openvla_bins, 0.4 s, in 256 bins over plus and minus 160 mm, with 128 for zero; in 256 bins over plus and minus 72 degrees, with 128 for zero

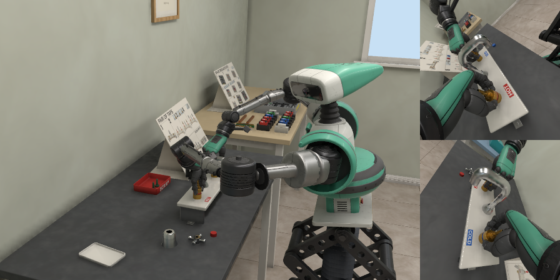R 22 116 1824, -2 94 33, -66 24 -71, 21, tips 15 29 124, 24 63 125, 6 66 125, -10 43 56, -22 42 51. L -45 180 1634, -2 95 32, -35 29 -89, 21, tips 16 -29 124, 25 -64 125, 6 -66 125, -10 -42 57, -22 -41 51. Base. Camera 812, 2 -94 -33

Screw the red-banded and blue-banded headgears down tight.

129 129 127 127 175 144 15 127 125 130 128 130 128 128 129 128 128 128 128 128 128 128 127 128 129 127 176 145 15 129 123 125 128 131 127 127 130 127 128 128 128 128 128 128 128 128 128
